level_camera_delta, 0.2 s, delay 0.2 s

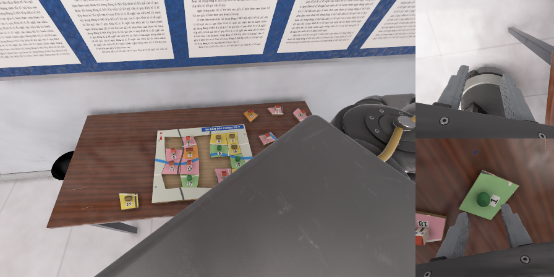R 420 636 302, 0 100 0, -21 0 -98, 44. L -609 592 -93, 0 100 0, 29 0 96, 44. Base. Head -37 57. Camera 1471, 0 84 54, 100 0 0

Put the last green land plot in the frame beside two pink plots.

R508543499500500500500 L500500501 B500500500 E500500
